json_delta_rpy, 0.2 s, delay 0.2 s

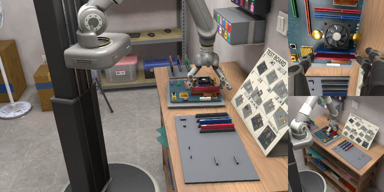R 501 223 79, 0 0 -100, 95 30 0, 126, tips 0 -77 177, 30 95 176, 0 72 179, -30 107 171. Base. Camera 713 -1104 717, -33 83 -46, 94 34 -7

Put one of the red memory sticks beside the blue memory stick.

{"arm": {"position": {"x": -0.3, "y": 0.0, "z": -2.4}, "grip": 0.73}}
